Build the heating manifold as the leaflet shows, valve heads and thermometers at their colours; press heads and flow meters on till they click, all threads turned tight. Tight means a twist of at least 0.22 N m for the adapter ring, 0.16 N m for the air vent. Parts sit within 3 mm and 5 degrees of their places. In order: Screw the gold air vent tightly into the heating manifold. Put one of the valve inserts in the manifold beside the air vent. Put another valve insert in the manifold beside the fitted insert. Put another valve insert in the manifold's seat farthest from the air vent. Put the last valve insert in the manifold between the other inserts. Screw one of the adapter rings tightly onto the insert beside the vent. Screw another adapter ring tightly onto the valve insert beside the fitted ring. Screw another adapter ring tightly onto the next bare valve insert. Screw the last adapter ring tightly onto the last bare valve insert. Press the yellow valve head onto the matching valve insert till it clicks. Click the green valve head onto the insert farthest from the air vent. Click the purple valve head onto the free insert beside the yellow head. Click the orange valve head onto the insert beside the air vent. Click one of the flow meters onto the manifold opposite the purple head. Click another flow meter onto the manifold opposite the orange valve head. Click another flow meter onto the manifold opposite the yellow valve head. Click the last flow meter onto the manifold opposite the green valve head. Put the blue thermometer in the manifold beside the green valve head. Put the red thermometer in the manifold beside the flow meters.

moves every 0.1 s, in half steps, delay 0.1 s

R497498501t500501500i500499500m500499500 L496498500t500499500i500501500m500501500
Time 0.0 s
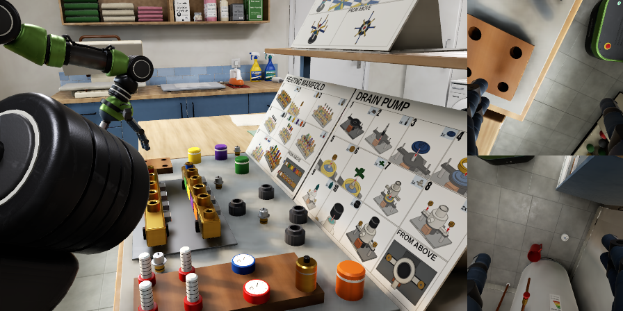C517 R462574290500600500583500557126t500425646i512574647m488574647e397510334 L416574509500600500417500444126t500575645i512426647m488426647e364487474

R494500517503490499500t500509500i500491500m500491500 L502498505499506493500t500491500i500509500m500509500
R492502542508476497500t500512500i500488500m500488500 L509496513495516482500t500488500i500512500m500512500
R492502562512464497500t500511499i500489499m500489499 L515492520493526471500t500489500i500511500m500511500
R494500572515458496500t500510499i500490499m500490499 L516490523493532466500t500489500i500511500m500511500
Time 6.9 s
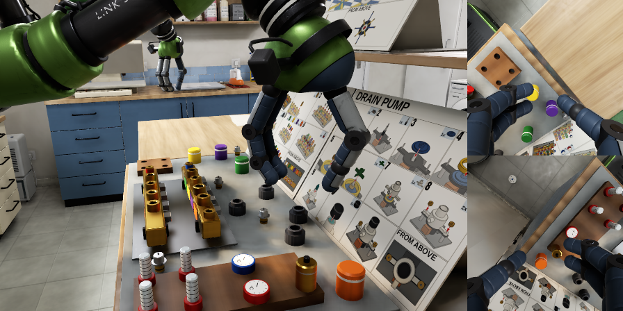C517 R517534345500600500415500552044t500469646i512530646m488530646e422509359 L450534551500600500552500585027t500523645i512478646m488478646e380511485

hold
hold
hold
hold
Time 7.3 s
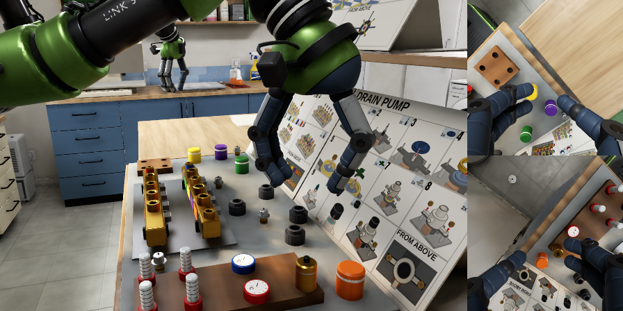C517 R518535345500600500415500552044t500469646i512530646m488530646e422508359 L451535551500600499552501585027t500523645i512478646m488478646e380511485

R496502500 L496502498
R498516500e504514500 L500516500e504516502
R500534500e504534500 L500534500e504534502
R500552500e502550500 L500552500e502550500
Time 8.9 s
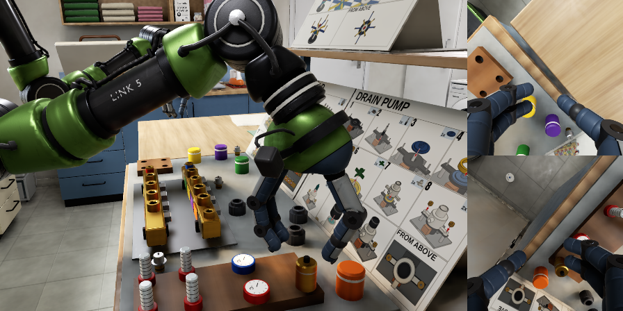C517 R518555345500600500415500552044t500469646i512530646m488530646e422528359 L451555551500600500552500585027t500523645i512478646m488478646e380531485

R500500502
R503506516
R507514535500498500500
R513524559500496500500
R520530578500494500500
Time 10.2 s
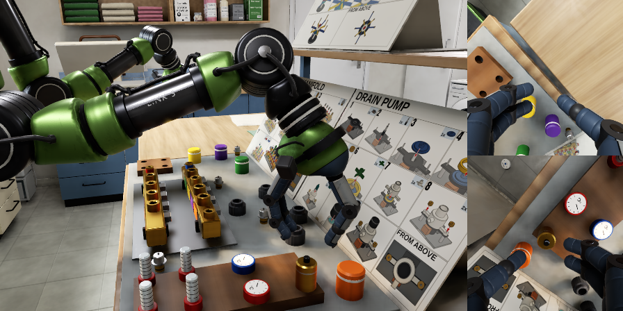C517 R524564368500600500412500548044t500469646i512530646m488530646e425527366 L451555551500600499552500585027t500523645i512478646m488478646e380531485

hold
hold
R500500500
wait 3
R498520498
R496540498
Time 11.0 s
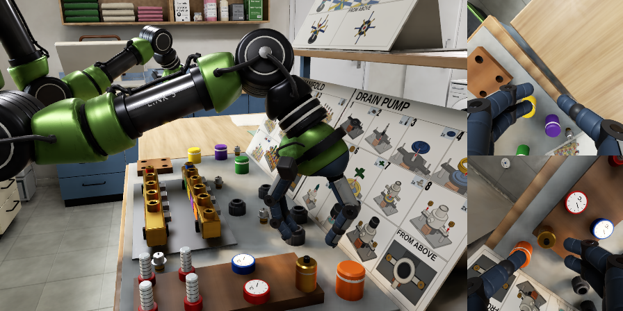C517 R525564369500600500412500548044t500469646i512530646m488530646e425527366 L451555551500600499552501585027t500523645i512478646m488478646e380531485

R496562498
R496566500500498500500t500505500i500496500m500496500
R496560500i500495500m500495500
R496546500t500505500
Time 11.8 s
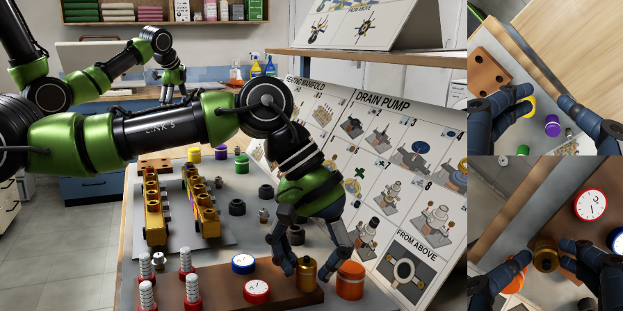C517 R525579369500600500412500548029t500477646i512523646m488523646e423528366 L451555551500600499552500585027t500523645i512478646m488478646e380531485

Rt500505500i500495500m500495500
Rt500500499m500500501
Rt500504498i500498499m500498499
Rt500511496i500494498m500493497
R498484500t500513496i500492497m500491497
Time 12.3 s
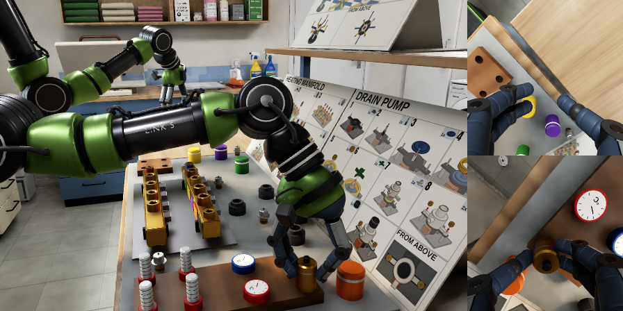C517 R524579369500600500412500548024t500479645i512520647m488521647e423528366 L451555551500600499552501585027t500523645i512478646m488478646e380531485

R498458500500498500500
R485438515500490500500i500491497m500491497
R463434539502476502500
R439446565502462502500t500513495i500490496m500489496
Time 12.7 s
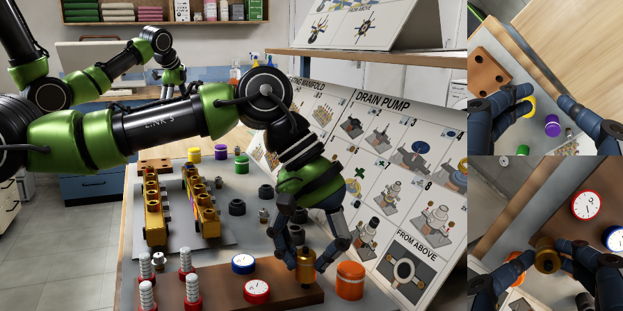C517 R524574369500600500411500546021t500481645i512520647m488520646e423528366 L451555551500600500552501585027t500523645i512478646m488478646e380531485

R425460582502456502500t500514495i500488496m500488496
R417474590500454502500t500515494
R414480591500454502500m500488496
R414482591502454502500i500488496
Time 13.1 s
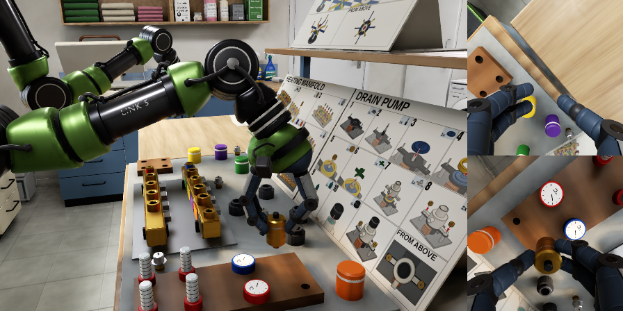C517 R513566381499600500403499525021t500481645i512519646m488520646e414531367 L451555551500600500552501585027t500523645i512478646m488478646e380531485

R416482592502452504500
R416482592502454504500
R416482592502454504500
R421484584502458502500
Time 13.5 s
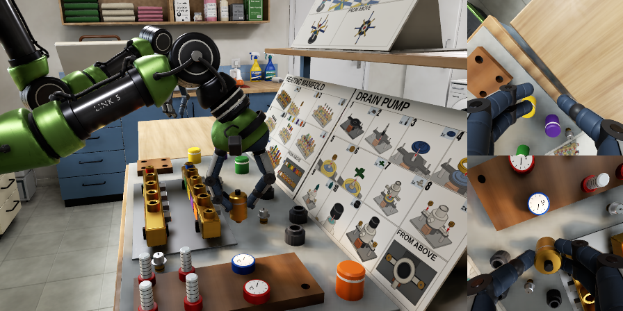C517 R499564397498600500400498498021t500482645i512519646m488520646e405533368 L451555551500600499552501585027t500523645i512478646m488478646e380531485

R434486569500464502500
R454490546500474502500
R476494524
R489496509
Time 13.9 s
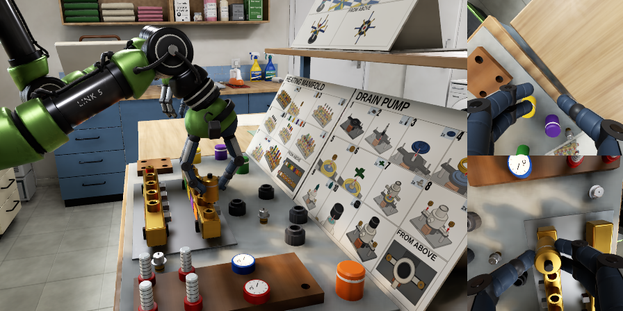C517 R488561410497600499403497476021t500482645i512519646m488520646e400534368 L451555551500600499552501585027t500523645i512478646m488478646e380531485

hold
hold
R498498498
R498500498
R502512496
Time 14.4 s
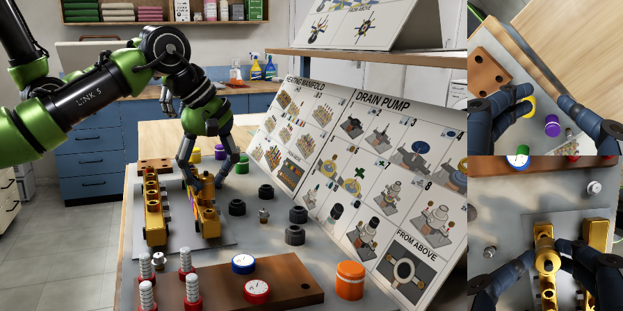C517 R486561411497600499404496474021t500482645i512519646m488520646e400534368 L451555551500600499552501585027t500523645i512478646m488478646e380531485

R504526496
R502534496
R500534498500508498500
R498522496500544498500
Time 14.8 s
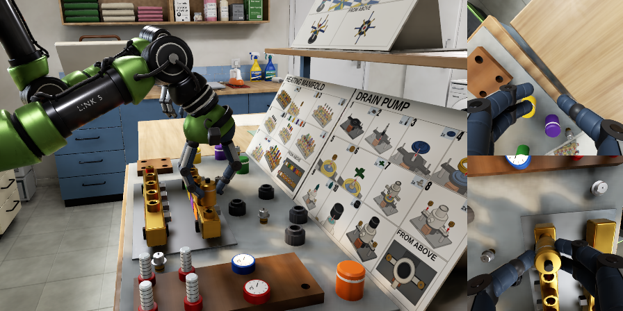C517 R487565411496600499404496474021t500482645i512519646m488520646e399534367 L451555551500600499552501585027t500523645i512478646m488478646e380531485

R498510496500588498500
R498502496500622500500
R498502494500636500500
R496502494500640500500
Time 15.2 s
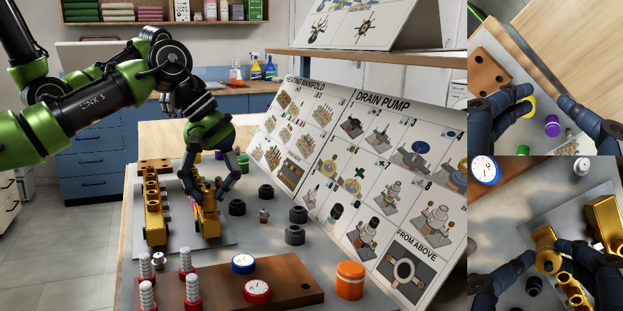C517 R487567410496600501403496522021t500482645i512519646m488520646e400534369 L451555551500600499552500585027t500523645i512478646m488478646e380531485

R496502494498634500500t500513495i500487495m500487495
R496502496498596500500
R498500496498552500500
hold
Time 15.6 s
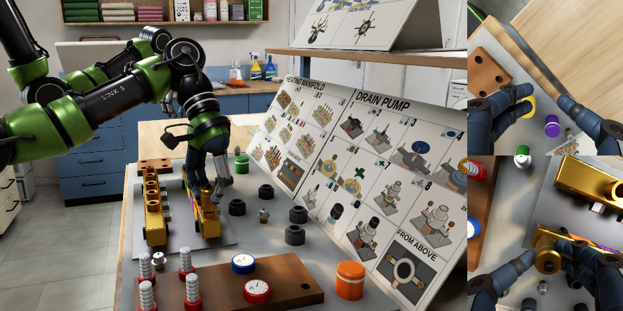C517 R487567410498600503438497579021t500482644i512519646m488520646e407532374 L451555551500600499552501585027t500523645i512478646m488478646e380531485

hold
hold
R498498500496500498500t500510497i500490497m500490497
R496496500494498496500t500503499i500497499m500497499
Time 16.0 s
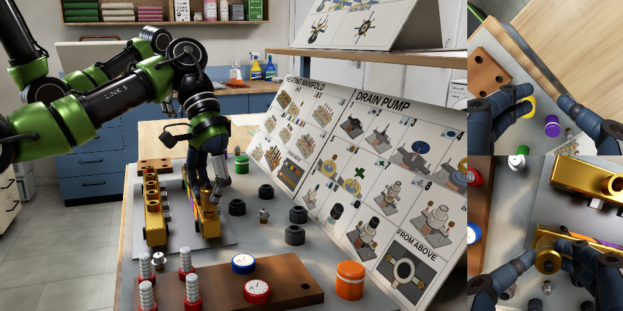C517 R487567410498600502442497581021t500482644i512519646m488520646e408531375 L451555551500600499552501585027t500523645i512478646m488478646e380531485

Rt500499500i500501500m500501500
R498496500498490498500t500498500i500502500m500502500
R498498500500454500500t500497500i500503500m500503500
R498498500500412500500i500503500m500503500
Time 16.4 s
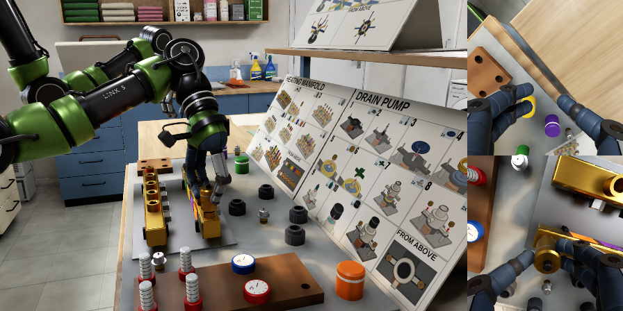C517 R487567410500600500436500576026t500479645i512522646m488522646e407532375 L451555551500600499552501585027t500523645i512478646m488478646e380531485

R498500500500380500500i500502500m500501500
R498498498502366500500t500503500i500496500m500496500
R500498498502364498500i500496500
R500498500502370498500t500499500i500496500
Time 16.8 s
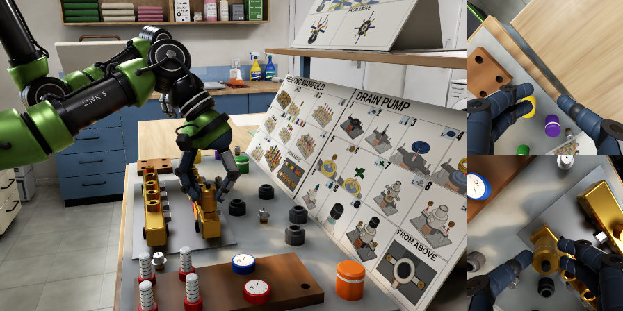C517 R486567411498600500403499524026t500478645i512521646m488521646e401533370 L451555551500600499552501585027t500523645i512478646m488478646e380531485

R500498500502408496500i500496500m500496500
R500498500502460496500i500496500m500501500
R498498498502530498500i500501500m500501500
R498500498502586500500t500509498i500494498m500494498
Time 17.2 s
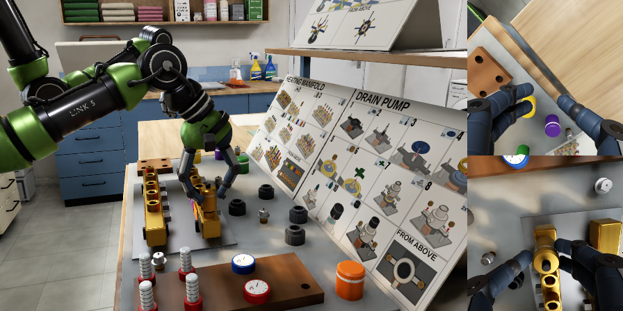C517 R487567411500600500403500477026t500477645i512519647m488520647e397534366 L451555551500600499552501585027t500523645i512478646m488478646e380531485

R500500498500620500500t500518493i500487495m500486495
R500498498500634500500t500521491i500485494m500484494
R500498498498638500500t500521491i500484494m500483494
R498496498498634500500t500515494i500488496m500487496
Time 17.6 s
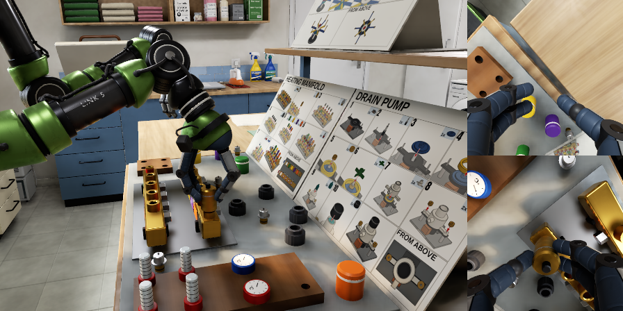C517 R487567410499600501409499541020t500480644i512517646m488518646e401533370 L451555551500600500552501585027t500523645i512478646m488478646e380531485

R498496498498594498500t500505499i500496499m500496499
R500496498498542498500t500499500i500501500m500501500
R500496498498472500500t500498500i500502500m500502500
R500498498500416500500t500497500i500503500m500502500
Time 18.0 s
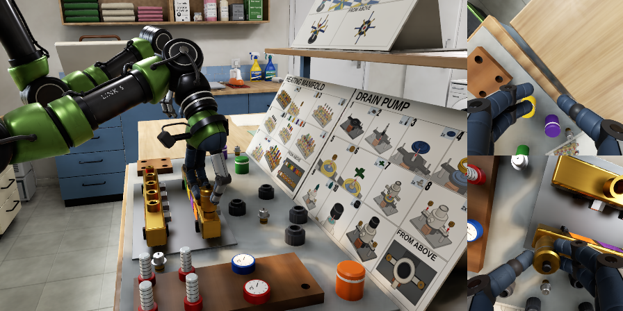C517 R486567410500600500439500579024t500479644i512519646m488520646e407532375 L451555551500600499552501585027t500523645i512478646m488478646e380531485

R500500498500380500500m500502500
R498500498500366500500t500498501m500497500
R498498500500362498500t500498501
R500498500502368498500
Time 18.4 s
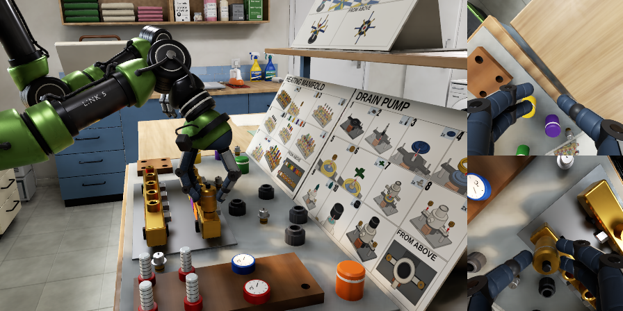C517 R486567411499600500401499515028t500476645i512521646m488520646e399534369 L451555551500600499552501585027t500523645i512478646m488478646e380531485

R500498500502408496500t500503500i500498500
R502498498502458498500t500512496i500491497m500492497
R500498498502528498500t500520492i500485495m500486495
R498500496500584500500t500520491i500484494m500484493
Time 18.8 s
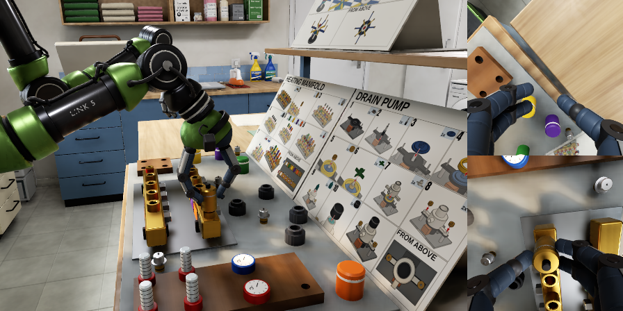C517 R487567411500600500403500477022t500480644i512519646m488519646e397534366 L451555551500600499552501585027t500523645i512478646m488478646e380531485

R498498496500622500500t500519492i500483494m500482493
R498498496500636500500t500514496i500488497m500487496
R498498496500638498500
R498498496498632498500t500511496i500491497m500490497
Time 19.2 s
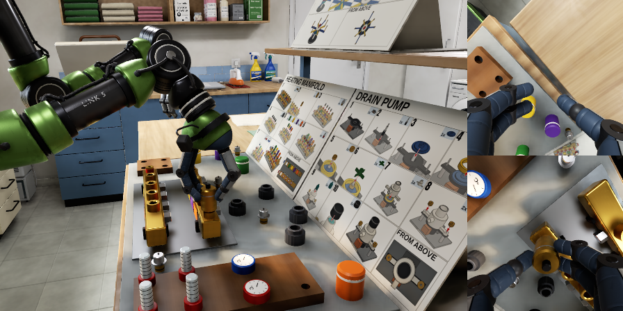C517 R487567411499600501409499542021t500480644i512518646m488518646e401533370 L451555551500600499552501585027t500523645i512478646m488478646e380531485

R498498496498592500500t500504499i500497499m500496499
R498498496498542500500t500500499i500501500m500501500
R498498496500470500500t500498499i500502499m500502499
R498498498500414500500t500498499m500502499
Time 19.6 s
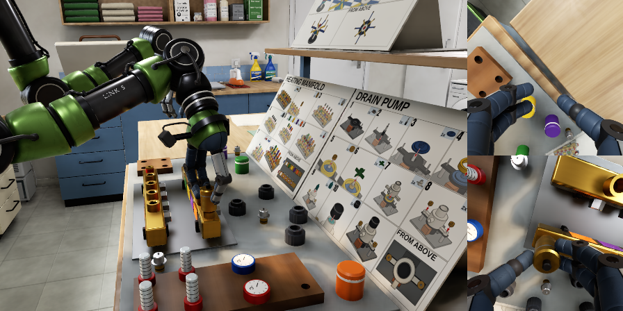C517 R487567410500600500439500579024t500479644i512520646m488520646e408532375 L451555551500600499552501585027t500523645i512478646m488478646e380531485

R498498498500378500500
R498498500500366500500t500496502i500498501m500502501
R500500500502362498500t500496502
R502498502502368498500i500498501m500502501
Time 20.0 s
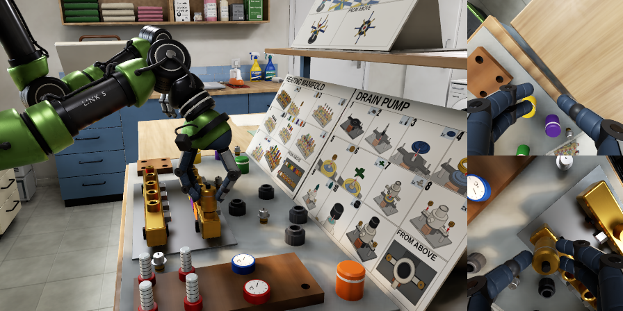C517 R486567410498600499403499525028t500476645i512520646m488522646e401533370 L451555551500600499552501585027t500523645i512478646m488478646e380531485

R502498500502406496500i500496500
R502496500502458496500i500496500
R500498498502530498500t500501500i500499500m500499500
R498498498502586500500t500509498i500493498m500492498
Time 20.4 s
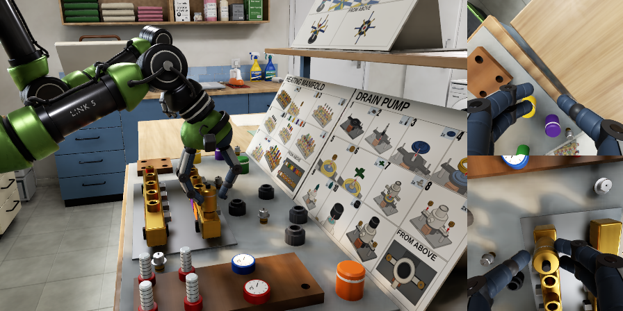C517 R487567411500600500403500477030t500474645i512519647m488523647e397534366 L451555551500600499552501585027t500523645i512478646m488478646e380531485

R498500498500620500500t500518494i500487495m500486496
R500498498500634498500t500522491i500483493m500483494
R500498498498638498500t500519492
R500496498498634498500t500515494i500487495m500487496
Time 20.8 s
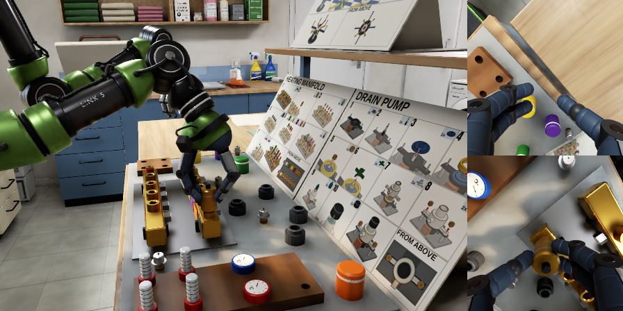C517 R486567410499600501409499541020t500480644i512516646m488518646e401533370 L451555551500600500552500585027t500523645i512478646m488478646e380531485

R500496498498596498500t500505499i500496499m500496499
R502496498498544498500t500499500i500501500m500501500
R502496498500472500500t500497500i500502500m500502500
R502498500500416500500t500497500i500502500m500502500
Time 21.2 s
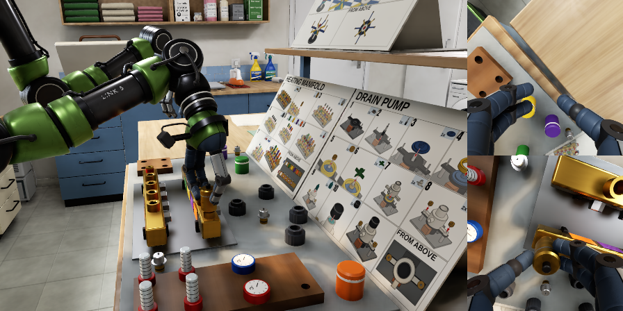C517 R486567410500600500439500579023t500479644i512518646m488520646e407532375 L451555551500600499552501585027t500523645i512478646m488478646e380531485

R500498500500380500500
R500500498500366498500t500501501m500497500
R498498498500362498500i500500501
R500498500502368498500t500502501i500501500
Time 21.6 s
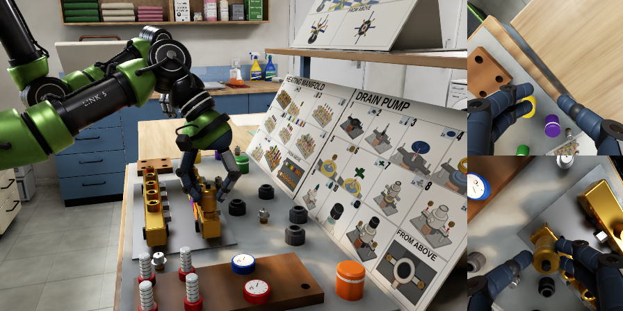C517 R487567411499600500403499524026t500477645i512520646m488520646e401533370 L451555551500600499552501585027t500523645i512478646m488478646e380531485

R500498500502408496500t500500501m500501501
R500498498502460496500t500507498i500493498m500495499
R498500498502530498500t500515494i500486496m500488496
R498500496500584500500t500515493i500486495m500487495
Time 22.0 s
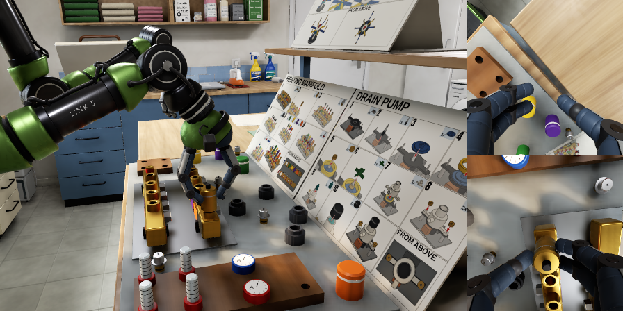C517 R487567411500600500403500477023t500479645i512519646m488519647e397534366 L451555551500600499552501585027t500523645i512478646m488478646e380531485

R498498496500620500500t500513495i500489496
R498498496500634500500t500514495i500488496m500488496
R498498496500638500500t500515495i500488496m500487496
R498498496498632500500t500513496i500490497m500489497
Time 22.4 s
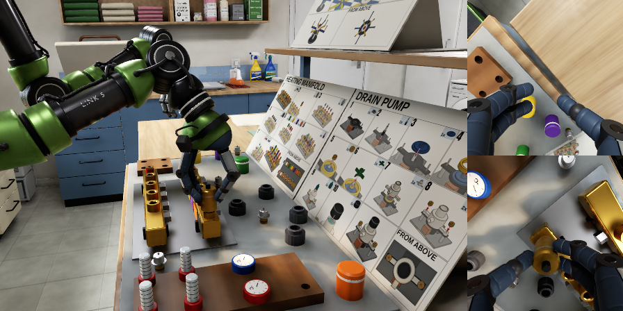C517 R486567410499600501414499551021t500480644i512517646m488518646e403533371 L451555551500600499552501585027t500523645i512478646m488478646e380531485

R498496498498594498500t500504499i500497499m500496499
Rt500499500i500501500m500501500
Rt500498500i500502500m500502500
R500498498t500497500i500502500m500502500
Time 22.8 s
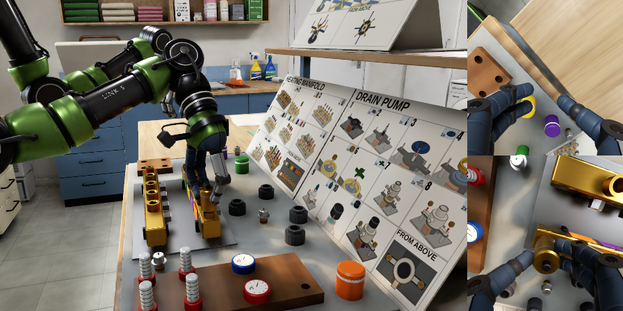C517 R486567410500600500441500581024t500479644i512519646m488520647e407532375 L451555551500600499552501585027t500523645i512478646m488478646e380531485

hold
Rm500501499
Rt500501499
R498500498i500500499
R498500498500476500500t500501500
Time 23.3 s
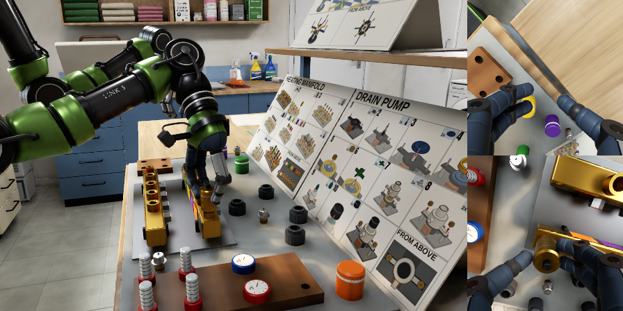C517 R487567410500600500441500581027t500477644i512521646m488522646e408532375 L451555551500600499552501585027t500523645i512478646m488478646e380531485

R498500498500432500500
R498500498500392500500
R498498498500370500500
R498498500502364500500t500502501i500497501m500497501
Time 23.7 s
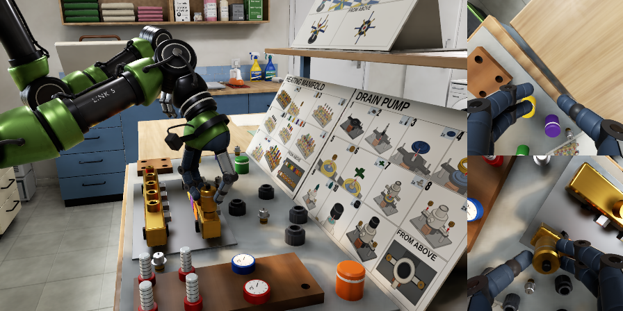C517 R487567410499600500414499552027t500478644i512521646m488522646e404533373 L451555551500600499552501585027t500523645i512478646m488478646e380531485

R500498500502362498500
R502498500502388498500t500498501i500497501m500496501
R500498500502430496500i500496500m500495500
R500498500502494498500i500498500m500499500
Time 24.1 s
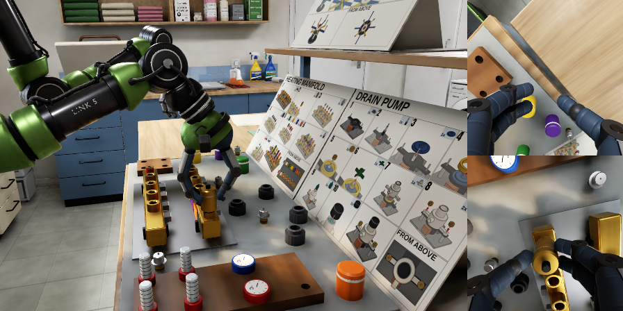C517 R487567411499600499402499481026t500477645i512519647m488520647e398534367 L451555551500600499552501585027t500523645i512478646m488478646e380531485

R498498498502560498500t500509497i500493497m500493497
R500498496500606500500t500519494i500487495m500487495
R500498496500632500500t500524490i500482493m500482493
R500498496500638500500
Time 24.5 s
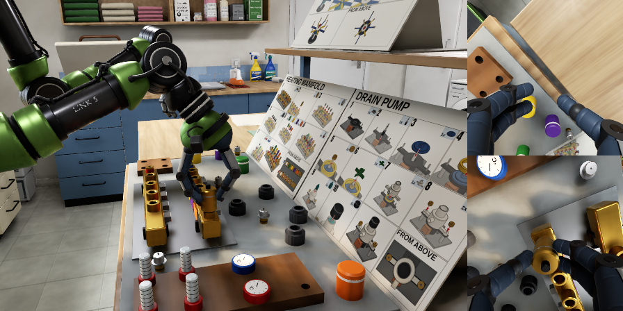C517 R487567411499600501403499523020t500480645i512517646m488518646e400534369 L451555551500600499552501585027t500523645i512478646m488478646e380531485

R498498496498640498500m500482493
R498496496498614498500t500511496i500491497m500491497
R498496496498570498500t500499500i500499500m500499500
R498496498498506500500t500498500i500501500m500501500
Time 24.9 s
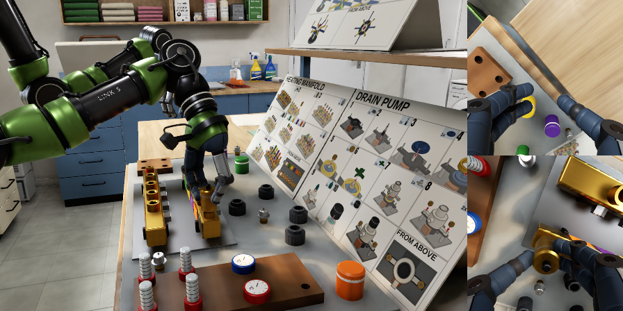C517 R486567410500600501439500579022t500480644i512518646m488519647e407532375 L451555551500600499552501585027t500523645i512478646m488478646e380531485

R500498498500440500500t500497500i500502500m500502500
R500500498500392500500t500497500i500503499m500503499
R500500498500370500500
R498498500500362498500t500503501i500501500m500500501
